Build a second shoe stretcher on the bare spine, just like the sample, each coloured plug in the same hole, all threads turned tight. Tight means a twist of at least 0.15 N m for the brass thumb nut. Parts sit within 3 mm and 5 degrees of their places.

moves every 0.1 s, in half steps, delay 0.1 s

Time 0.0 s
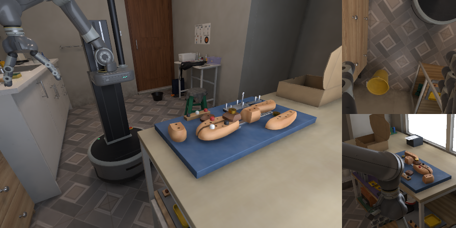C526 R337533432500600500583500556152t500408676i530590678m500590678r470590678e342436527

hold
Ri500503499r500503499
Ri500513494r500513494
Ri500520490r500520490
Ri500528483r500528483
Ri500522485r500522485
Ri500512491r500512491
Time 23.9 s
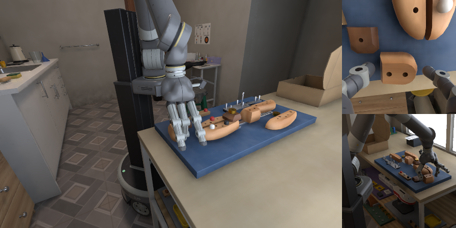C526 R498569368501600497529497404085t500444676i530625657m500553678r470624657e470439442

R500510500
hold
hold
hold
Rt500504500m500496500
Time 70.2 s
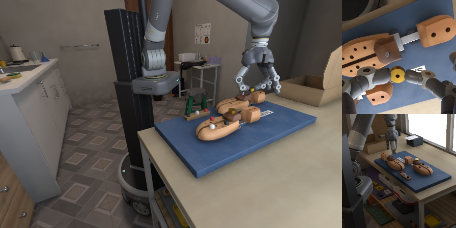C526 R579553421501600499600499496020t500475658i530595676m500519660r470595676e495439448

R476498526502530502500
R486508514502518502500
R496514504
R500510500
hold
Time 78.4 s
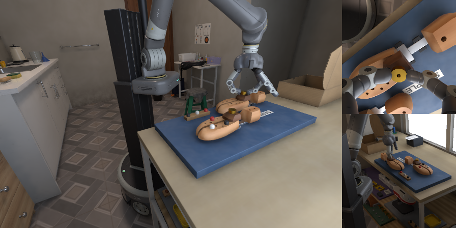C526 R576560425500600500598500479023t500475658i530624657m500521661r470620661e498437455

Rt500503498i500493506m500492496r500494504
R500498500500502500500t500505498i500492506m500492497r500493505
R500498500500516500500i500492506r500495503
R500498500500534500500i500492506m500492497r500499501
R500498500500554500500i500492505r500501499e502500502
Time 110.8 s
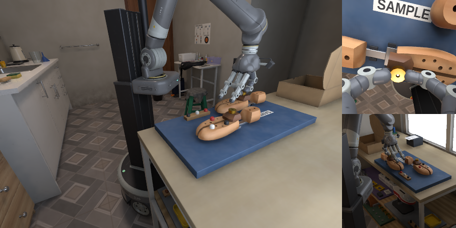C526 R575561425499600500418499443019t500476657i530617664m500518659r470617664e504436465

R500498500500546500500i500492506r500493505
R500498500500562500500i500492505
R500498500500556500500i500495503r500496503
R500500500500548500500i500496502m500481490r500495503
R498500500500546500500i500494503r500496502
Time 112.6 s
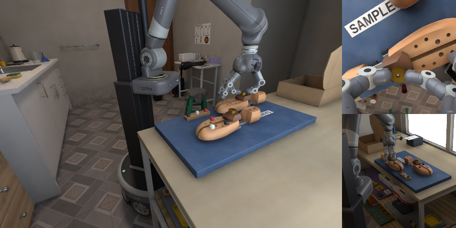C526 R575561425500600500400500506021t500475657i530594676m500520660r470600674e505436467

Rt500497500m500503500
R500500500500500500500t500495500i500502499m500504499r500502499
Rt500492502i500515492m500508500r500512492
Rt500495500i500517491r500518488
Rt500498500i500516490m500504500r500518487
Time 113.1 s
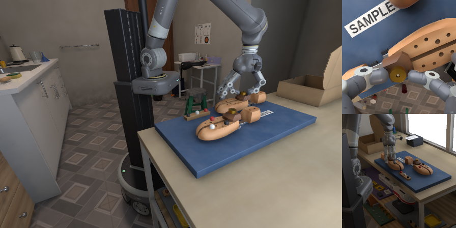C526 R575561425500600500400500506036t500468658i530608669m500528660r470614666e505436467

Ri500515489r500513490
Rt500501500i500513490
Ri500509493r500504496
Ri500505496
Ri500503498r500502498
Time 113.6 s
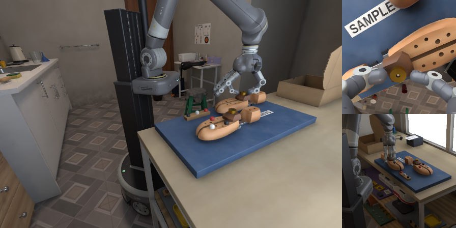C526 R575561425500600500400500506036t500469658i530623658m500528660r470623658e505436467

hold
R500498500
R500490500
R496478498
R482470494500502500500
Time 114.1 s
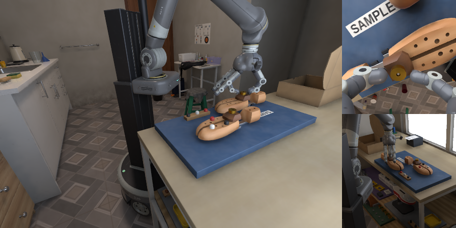C526 R574557425500600500400500507036t500469658i530625657m500528660r470625656e503435468

R464472488500504500500
R436484478500506500500
R414496470500506500500
R402508466502508500500
R400516464500508500500
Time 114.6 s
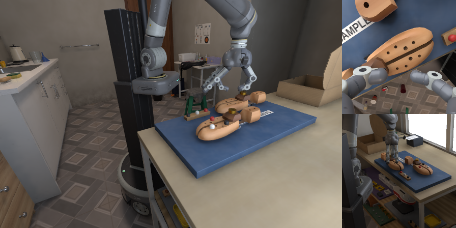C526 R553556417501600500401500513036t500469658i530625657m500528660r470625656e492431471

R400522464500508502500
R400524466500510502500
R404526468500508502500
R412526470500508500500
R426524474500506500500
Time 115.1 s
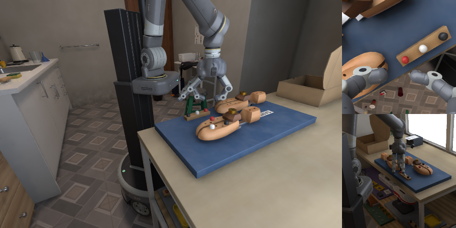C526 R529562409501600500402501520036t500469658i530625657m500528660r470625656e485430471

R442520480500504502500
R464516488500504502500
R480510492
R490504496
hold
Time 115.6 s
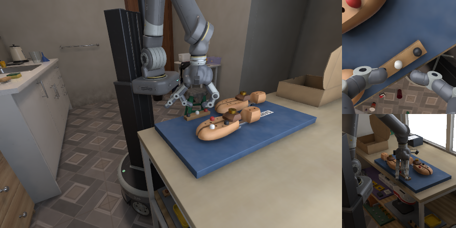C526 R519566405500600501403500523036t500469658i530625657m500528660r470625656e484430469

hold
R502502500t500501500m500499500
R502508500
R500514500t500504499i500498502m500494498r500497503
R500520500t500501500i500500499m500499500r500500501
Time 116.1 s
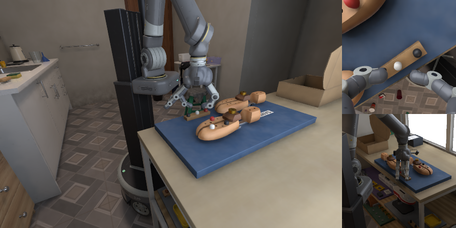C526 R520567405500600500403500522033t500470658i530624657m500527660r470624657e485430468

R500524500t500504499i500498501m500494498r500497503
R500522500t500502501i500501499m500499501r500501499
R500516500t500502499m500497499r500499500
Rt500505498i500501499m500492497r500495504
Rt500501500i500504496m500499500r500501499
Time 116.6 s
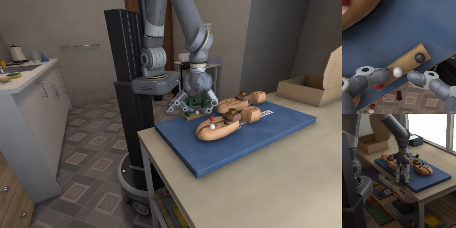C526 R520572405500600501403500523024t500474657i530621661m500521658r470622659e488431465

R500500500i500505496m500503502r500503498
Ri500505496
Rt500503501i500504496m500497502
Rt500505500
Rt500506500m500495500
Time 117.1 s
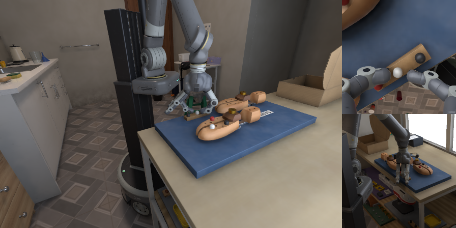C526 R520572405500600500403500523020t500476658i530622660m500520661r470625657e488431465

Rm500494499
Rt500503500m500494499
Rt500503500m500495500
Rt500503500m500495500
Rt500500499m500498499r500499501
Rt500501498i500501499m500496497r500496504
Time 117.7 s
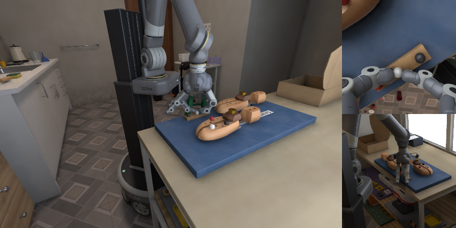C526 R520572405500600500403500523010t500481658i530620661m500514661r470625657e488431465

Ri500497503r500492507
Rt500504499i500495504m500495498r500491507
Ri500495504m500496499r500492507
Rt500503499i500495503r500494505
Ri500496503r500492505
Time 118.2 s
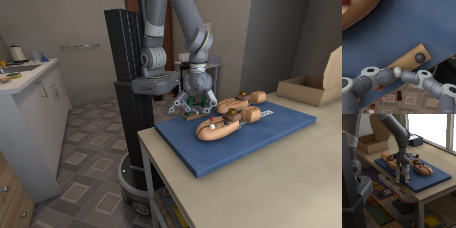C526 R520572405500600500403500523008t500481658i530615666m500513659r470615665e488431465

Ri500497502r500495503
R500500500i500495503r500499501
R500492500i500497502
R500482500i500497502
R502468502t500503499i500496502m500495498
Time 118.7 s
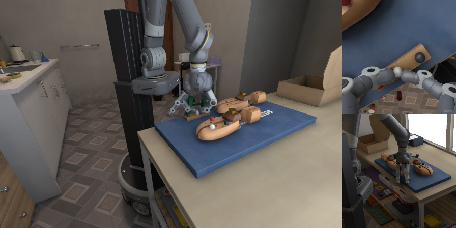C526 R520571405500600500403500523008t500481658i530609670m500513660r470608670e487431466

R508456502i500497501
R530450504500496500500
R554450508500494500500i500496502
R578460512500492502500
R590472512500490502500
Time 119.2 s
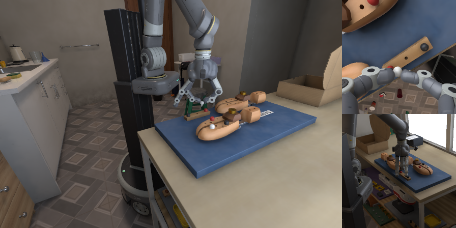C526 R528559407500600500402500520008t500481658i530604672m500513660r470610669e485429472

R592488512500488500500
R586500512500490498500
R570510512500492498500
R550516508500494498500
R526518502
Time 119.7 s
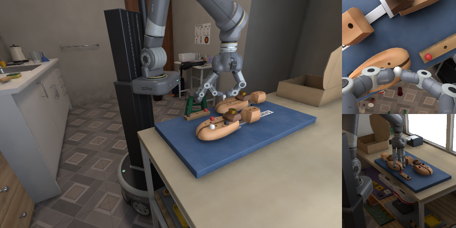C526 R551558410499600500401499510008t500481658i530601673m500513660r470610669e494432468

R506518500
R500510500
R500502500500498500500
hold
hold
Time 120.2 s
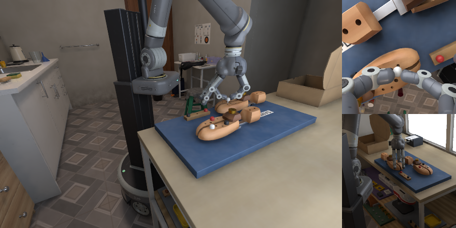C526 R553560411500600500400500509008t500481658i530601673m500513660r470610669e496433467

hold
R498504500
R498508500
R500510500e498502490
R500510502
R498510500
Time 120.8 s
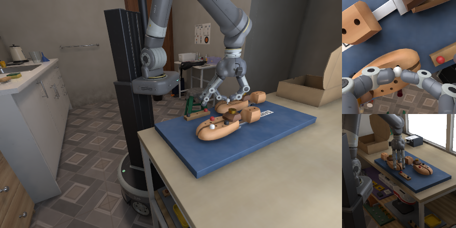C526 R553562411500600500400500509008t500481658i530601673m500513660r470610669e496433465

R500508500
R500508500
R500508500
R500508500
R500508500
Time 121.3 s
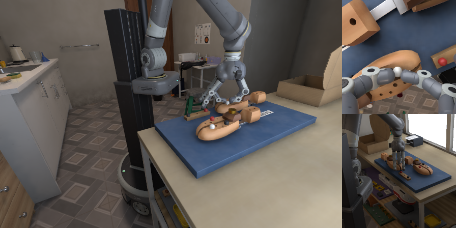C526 R553565411500600500400500509008t500481658i530601673m500513660r470610669e497434464

hold
hold
Ri500499500m500497499r500501499
R500498500t500501500m500499500r500501500
R500490500t500499500i500501500m500501500
R498480500500504500500t500497500i500501500m500502500r500501499
